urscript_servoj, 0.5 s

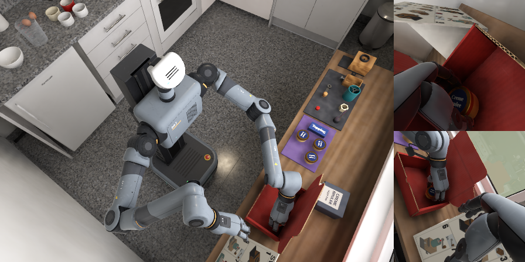R joints 44 76 -10 122 80 -88 13, 545 -264 250, 12 -17 -98, 84 54 1, 96, tips 17 -13 122, 29 106 123, 6 107 125, -18 107 121. L joints 69 22 -52 70 73 -57 -35, 695 -83 40, 30 -2 -95, -14 99 -6, 48, tips 17 -15 124, 27 -80 125, 6 -80 124, -14 -43 57. Torso joints 533. Base. Camera 535 -339 1175, -31 30 -90, 79 61 -6
servoj([0.7604, 1.3213, -0.1683, 2.1369, 1.3946, -1.5301, 0.2207]) # right
rq_move(0) # right
set_thumb([0.017, -0.013, 0.122]) # right
set_index([0.029, 0.106, 0.123]) # right
set_middle([0.006, 0.107, 0.125]) # right
set_ring([-0.018, 0.107, 0.121]) # right
servoj([1.1981, 0.3875, -0.9027, 1.2264, 1.2772, -0.9893, -0.6155]) # left
rq_move(127) # left
set_thumb([0.017, -0.015, 0.124]) # left
set_index([0.027, -0.080, 0.125]) # left
set_middle([0.006, -0.080, 0.124]) # left
set_ring([-0.014, -0.043, 0.057]) # left
set_torso([0.533])
set_base([0.000, 0.000, 0.0000])

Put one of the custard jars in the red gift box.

set_index([0.029, 0.106, 0.124]) # right
servoj([1.1843, 0.3786, -0.9094, 1.2145, 1.2708, -0.9757, -0.6260]) # left
rq_move(121) # left
set_thumb([0.018, -0.014, 0.124]) # left
set_index([0.027, -0.081, 0.125]) # left
set_middle([0.006, -0.081, 0.124]) # left
set_ring([-0.013, -0.043, 0.057]) # left
set_base([0.000, 0.000, -0.0003])
